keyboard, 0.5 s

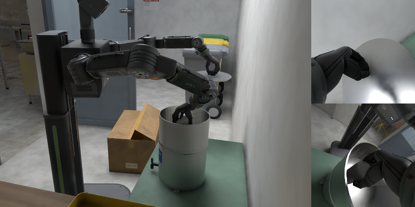R 118 480 1015, 0 100 0, -79 0 61, 55, tips 13 5 104, 18 73 105, 4 73 105, -10 74 102, -23 72 93. L 339 385 1533, 0 100 0, -97 0 25, 18, tips 12 -23 104, 17 -55 105, 3 -53 105, -10 -48 102, -23 -50 92. Base. Camera 772, 0 35 94, 100 -1 0

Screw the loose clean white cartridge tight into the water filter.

R> e2 x11 thumb 0 6 0 index 0 -5 0 middle 0 -5 0 ring 0 -5 0 little 0 -4 0 L> x15
